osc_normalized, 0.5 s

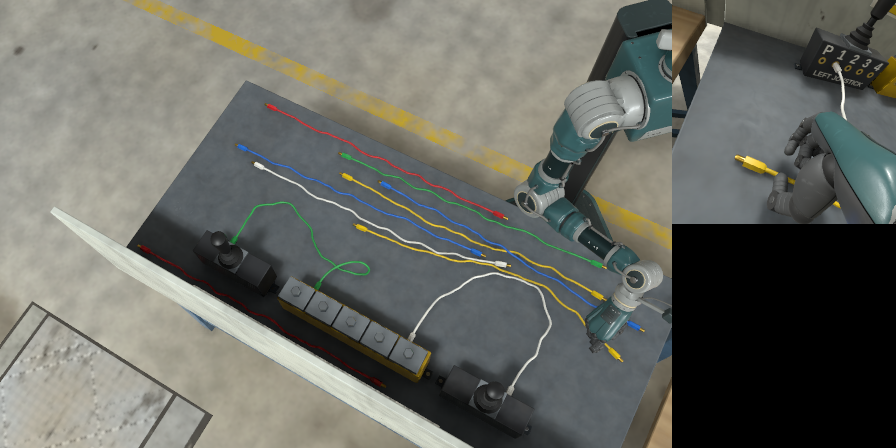R 474 -172 26, 25 9 -96, 38 -93 1, 13, tips 17 27 106, 17 67 108, 6 43 74, -10 40 66, -21 39 59. Base. Camera 704 -775 1760, -39 1 -92, 23 97 -9

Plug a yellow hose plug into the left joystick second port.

[0.117, 0.078, -0.065, 0.002, 0.001, 0.029, 0.73, 0.000, 0.000, 0.000, 0.000, 0.000, 0.000, 0.000, 0.000, 0.000, 0.000, 0.000, 0.000, 0.000, 0.000, 0.000, 0.000, 0.000, 0.000]
